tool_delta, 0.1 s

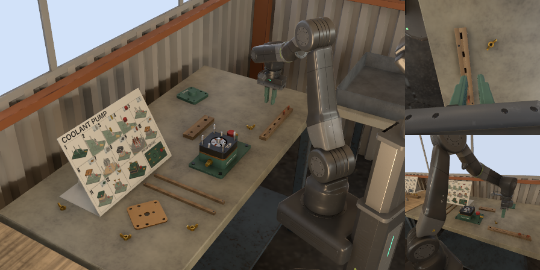R 298 1031 1826, 0 100 0, -85 0 52, 18. Base. Camera 1169, 1 55 83, 100 -1 0

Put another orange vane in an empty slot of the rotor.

R448490516500499500500 B500500500
